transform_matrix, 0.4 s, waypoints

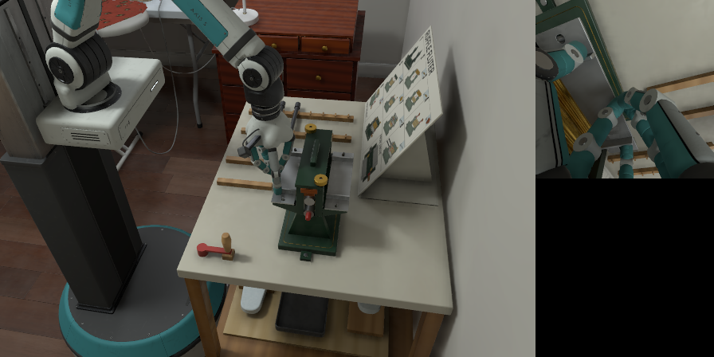R 544 -119 131, 6 0 -100, -30 95 -2, 87, tips 0 -71 146, 3 -5 144, 1 6 149, -43 64 146, -6 -2 149. Base. Camera 718 -916 835, -17 72 -67, 98 19 -5
matrix: -0.953 -0.298 0.060 0.544 -0.299 0.954 -0.004 -0.119 -0.056 -0.021 -0.998 0.131; gripper: 0.087; thumb: 0.000 -0.071 0.146; index: 0.003 -0.005 0.144; middle: 0.001 0.006 0.149; ring: -0.043 0.064 0.146; little: -0.006 -0.002 0.149
base: 0.000 0.000 0.000

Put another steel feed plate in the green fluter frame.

matrix: -0.953 -0.297 0.063 0.544 -0.298 0.955 -0.003 -0.119 -0.059 -0.022 -0.998 0.129; gripper: 0.074; thumb: 0.000 -0.069 0.146; index: 0.001 -0.004 0.143; middle: -0.001 0.003 0.147; ring: -0.042 0.060 0.147; little: -0.002 -0.001 0.147
